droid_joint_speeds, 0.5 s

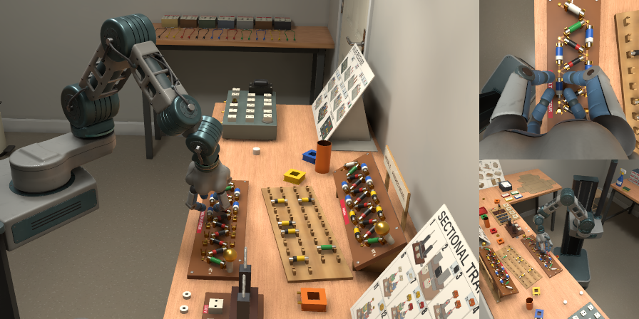R joints 0 91 34 109 -33 50 29, 349 -303 59, 35 27 -90, -8 -95 -32, 30, tips 0 -24 156, 22 0 156, 0 26 157, -26 0 157. Torso joints 581. Base. Camera -587 -1161 794, 70 57 -44, 64 -77 1

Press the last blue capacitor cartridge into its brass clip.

[0.00, 0.00, 0.00, 0.00, 0.00, 0.00, 0.00, 0.99, 0.000, 0.024, -0.002, -0.026, 0.000, -0.004, 0.000, -0.028, -0.004, 0.029, 0.000, -0.004, 0.000, 0.000, 0.000, 0.000]
